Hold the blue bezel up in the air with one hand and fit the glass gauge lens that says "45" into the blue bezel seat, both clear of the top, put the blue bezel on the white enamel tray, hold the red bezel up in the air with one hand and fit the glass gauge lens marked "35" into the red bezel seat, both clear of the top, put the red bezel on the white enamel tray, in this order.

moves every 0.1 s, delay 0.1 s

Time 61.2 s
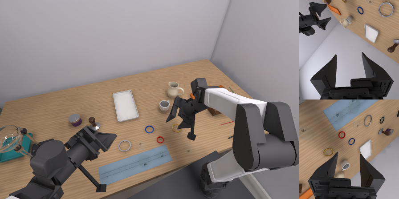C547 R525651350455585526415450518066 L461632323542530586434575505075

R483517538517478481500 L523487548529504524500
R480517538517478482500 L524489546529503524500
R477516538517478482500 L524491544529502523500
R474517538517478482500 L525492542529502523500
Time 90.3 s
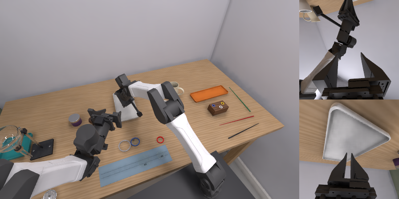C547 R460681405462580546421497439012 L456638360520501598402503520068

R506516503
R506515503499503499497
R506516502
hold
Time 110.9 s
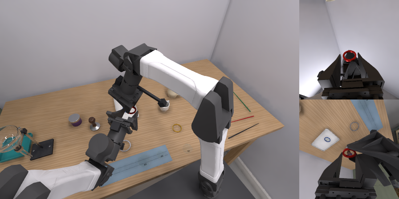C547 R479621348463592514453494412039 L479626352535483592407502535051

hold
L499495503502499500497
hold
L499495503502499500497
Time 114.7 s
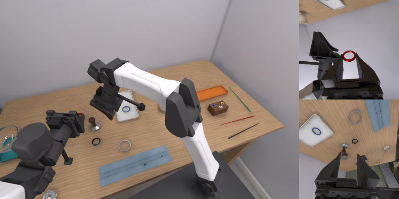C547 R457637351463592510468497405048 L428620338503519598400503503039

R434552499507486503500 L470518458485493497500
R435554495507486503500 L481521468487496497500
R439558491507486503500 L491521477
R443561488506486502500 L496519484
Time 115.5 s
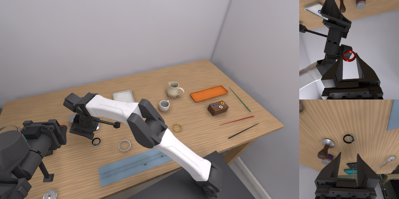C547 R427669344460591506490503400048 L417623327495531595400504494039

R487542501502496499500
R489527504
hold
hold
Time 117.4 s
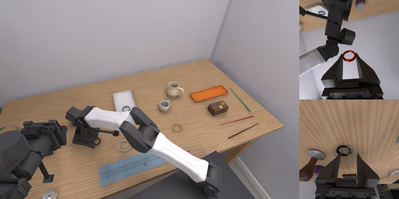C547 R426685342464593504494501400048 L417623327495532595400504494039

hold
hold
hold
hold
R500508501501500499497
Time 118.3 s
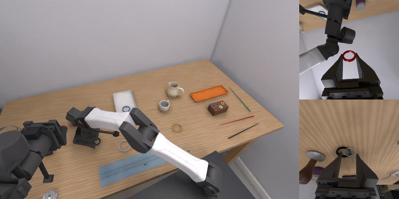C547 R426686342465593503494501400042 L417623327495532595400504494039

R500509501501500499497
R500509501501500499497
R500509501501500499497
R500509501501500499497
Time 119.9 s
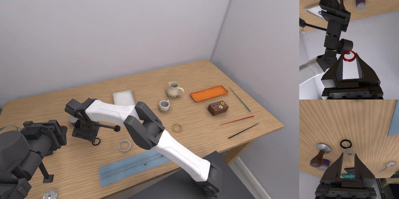C547 R430666346459591506489501401034 L417623327495532595400504494039

R551433513495511505500 L515496519505504500500
R554440507494511504500 L528495534508507502500
R557443502494511504500 L541497547511510503500
R560443498494511505500 L554496553513512504500
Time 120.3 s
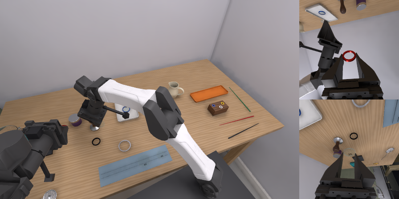C547 R443647352454588509478499402034 L421625329498532595400505496039

R562443496495511506500 L560490554517512503500
R563444493496511507500 L562488550519512502500
R564448490496511507500 L564488546519511501500
R563456485496511506500 L566492540519511500500
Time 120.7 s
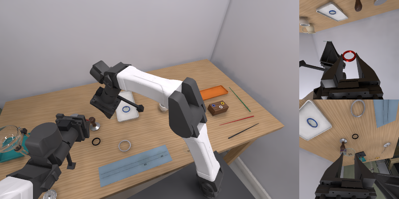C547 R459632353451586513468496405034 L438631341510527596401502510039

R559464482495510506500 L568495535518511500500
R550474482495508505500 L569498529518511499500
R537483484495506503500 L570500523517511498500
R525491486495504502500 L566501519516510497500
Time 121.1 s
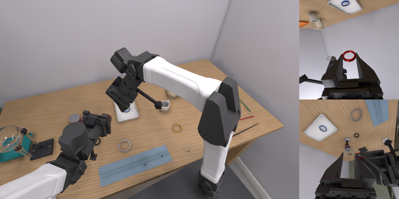C547 R474622351447583517461494408034 L455635348521519596402501521039

L561500514516509497500
L551498511514508497500
L539495509513505497500
L527491508511503497500
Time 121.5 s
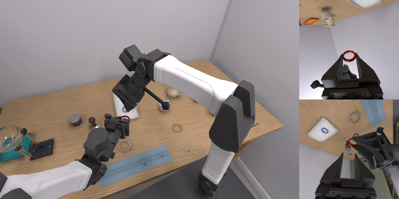C547 R478620349447583517459492409034 L474641350533510594406500533039

hold
hold
hold
hold
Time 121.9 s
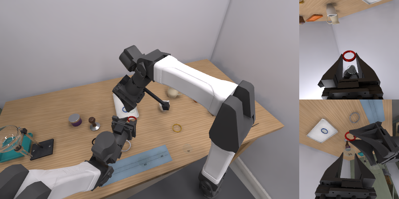C547 R478620349447583517459492409034 L479641351535505594406500535039

hold
hold
hold
R505499496498501500500 L503485506507500499500
R503499497 L503477507510500498500
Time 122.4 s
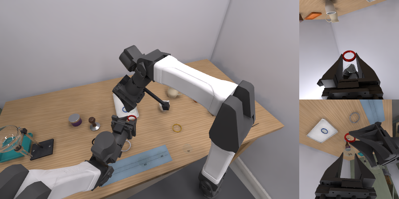C547 R478620349447583517459492409034 L479640351535504594406501535039

L503469507513500496500
L503464507515500495500
L503461507516500494500
L503461506516500494500
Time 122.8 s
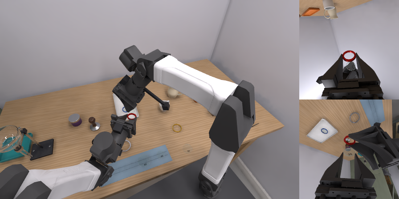C547 R478620349447583517459492409034 L479636352535498594406500535039

L503467505514500495500
L502474504
L502481503
hold
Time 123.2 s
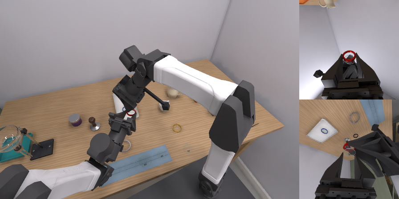C547 R478620349447583517459492409034 L479629352534488593406501535039

hold
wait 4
R502499497498502501500 L502491502503500497500
R501499498498503501500 L502489502503500495500
L502488501504500495500
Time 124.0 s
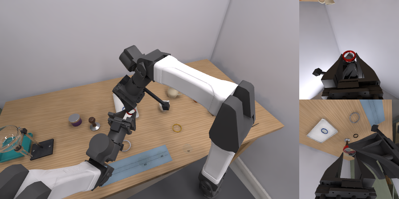C547 R478620349447583517458492409034 L479628352534485593406501535039

L502487501
L502487501
L502489502504500496500
L500489502504499496500
L497489503504497496500
L496489504
L495489504504496496500
L495489504
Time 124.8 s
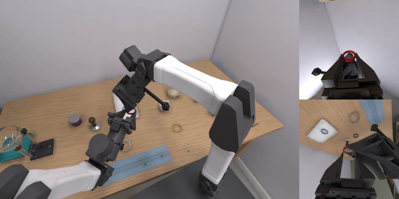C547 R478620349447583517457491410034 L479627352534484593406503535039

hold
hold
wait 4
R501500498499501500516
hold
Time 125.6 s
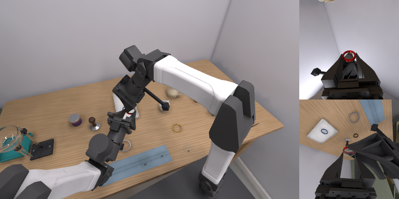C547 R478620349447583517457491410035 L478627353533484593406503534039

hold
hold
R501500498500499500500 L498493502503498500500
R499500497503494499500 L498493502504498504500
R497500496505489498500 L498493503506498509500
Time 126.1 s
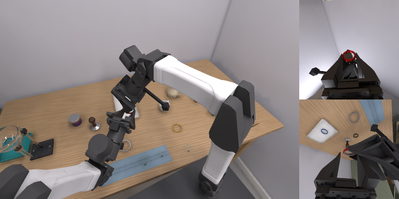C547 R478620349447583517458491410050 L478626353532483593405503533039

R496500496508484498500 L497493503508498513500
R495500496508483498500 L497492503508499513500
R495500496507486498500 L498490502508499510500
L500489502
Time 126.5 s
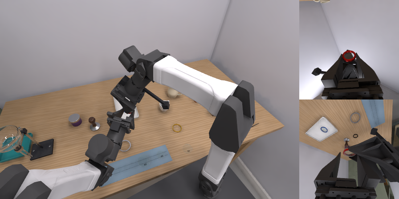C547 R477620348446583516467496406050 L477626353532483593405494531039

hold
hold
hold
hold
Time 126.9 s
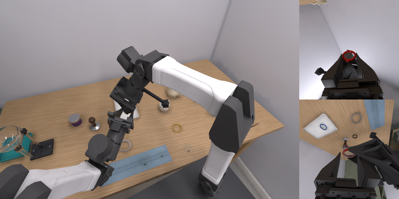C547 R477620348446583515471499404050 L476625353532482593405489530039

hold
hold
L502491501
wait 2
L502492501
R499500497501497500497 L501493501503501500500
hold
R499500497501497500497
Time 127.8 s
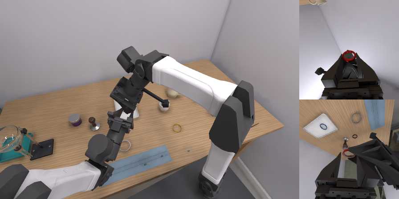C547 R477620348446583515471499404047 L476625353532482593405489530039

hold
R499500497500498500497
hold
R498500497500498500497
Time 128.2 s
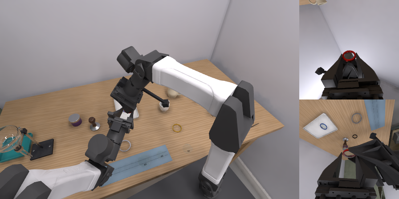C547 R477620348446583515472499404041 L476625353532482593405489530039

hold
R499500498500498500497
hold
R499500498500498500497
hold
R499500497500498500497
hold
hold
L502494501503501500519
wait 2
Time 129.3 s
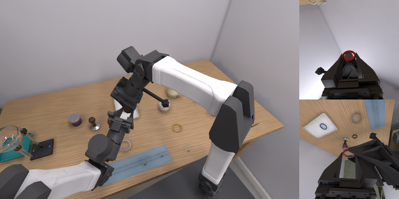C547 R477620348446583515472499404039 L476625353532482593405489530044

hold
L501502500499501501500
L501516500494501504500
L502530498487501505500
L505543496481502505500
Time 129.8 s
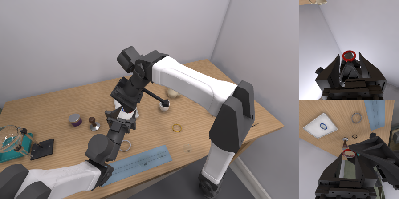C547 R477620348446583515472499404039 L476626353532483593405488530058

R497502506501502500500 L508546493478504502500
R494504522502508501500 L512537491479505496500
R490509540503515501500 L514525491482505492500
R484515558504522501500 L513513492487505491500
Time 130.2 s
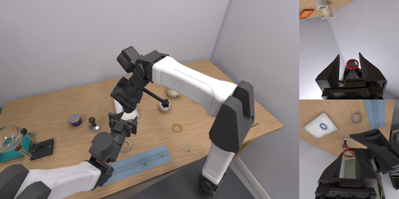C547 R477621350447583516469499405039 L477637352534500594406492534058

R480519572505527502500 L512504494491504492500
R480520578506530503500 L510498496
R482521579507531504500
R484521578508532505500
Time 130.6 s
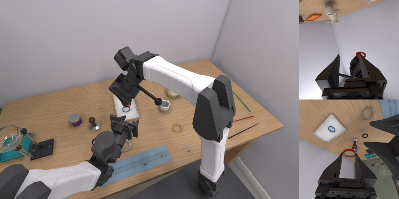C547 R473628367453583529450501414039 L479641351536505593407500536058

R485525577508531505500
R488532575507531505500
R489541570505528504500
R491552561503524502500
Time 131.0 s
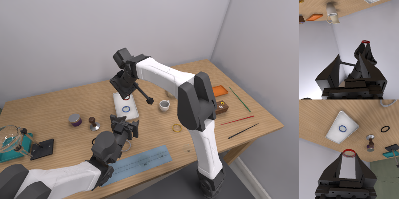C547 R470636383459581542432503427039 L479641351536506593407500536058

R493561548501519500500
R495567535499514498500
R496571524497509497500
R497573518496506496500
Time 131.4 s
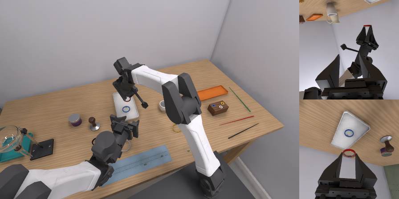C547 R468654393468583546422504438039 L479641351536506593407501536058

R498570514497505496500
R499563512497504497500
R500551511499504498500
R500536511500503499500
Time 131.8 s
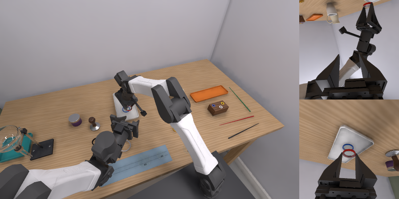C547 R469676394474588539421504439039 L479641351536506593407501536058

R499522512
R499512512
hold
hold
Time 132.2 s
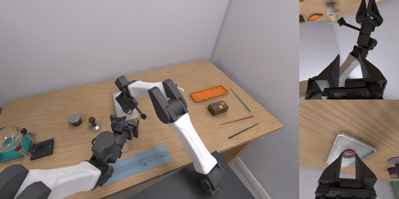C547 R469680394475589539421504439039 L479641351536506593407501536058

hold
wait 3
R502511506500502500500
R503517502499502499500
R504522501498501498500
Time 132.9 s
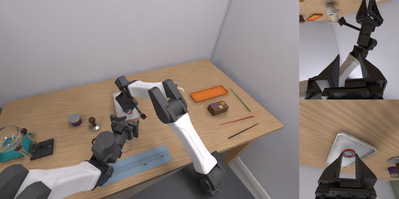C547 R468680394475588539421504439039 L479641351536506593407501536058

R505527499497501497500
R506529498496501497500
R506529498497501497500
hold
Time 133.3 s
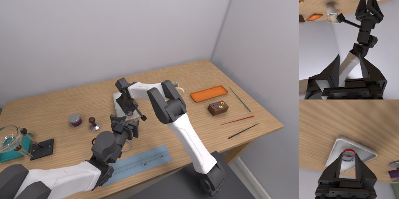C547 R469685393476590537421504439039 L479641351536506593407501536058

hold
R502512503499502499500
hold
hold
R500503505501502500511
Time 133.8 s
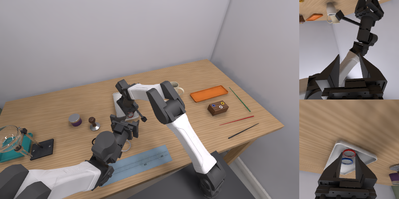C547 R469687393477590536421504439039 L479641351536506593407501536058

R499496507502501501500
R499495507
R499492507
R499481506
R501468504
R507455496500502500500
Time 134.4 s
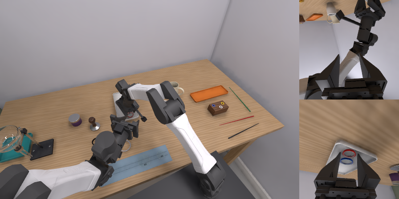C547 R469686393477591536421504439050 L479641351536506593407501536058

R514441488499502499525
R519427482
R523421476501501500500
R525431473
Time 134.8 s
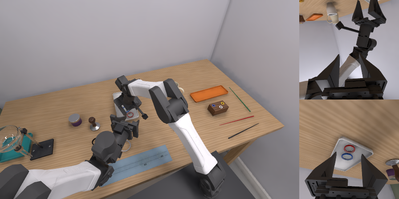C547 R472676390478591535421504439075 L479641351536505593407501536058

R525449472
R522470475
R519486479
R515494484
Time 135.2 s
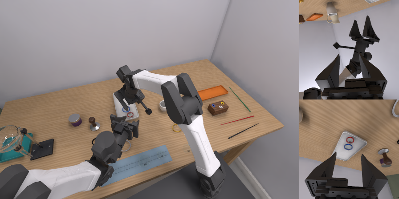C547 R477660384476590537421504439075 L479641351536505593407501536058

hold
hold
hold
hold
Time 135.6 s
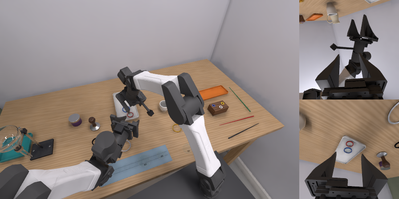C547 R478661382478591535421504439075 L479641351536505593407501536058

hold
hold
hold
hold
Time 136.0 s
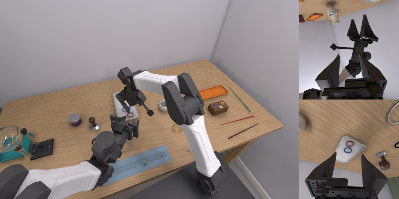C547 R478661382478591535421504439075 L479641351536505593407501536058

hold
hold
hold
hold
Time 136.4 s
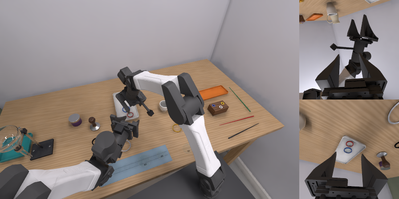C547 R478661382478591535421504439075 L479640351536505593407501536058

done
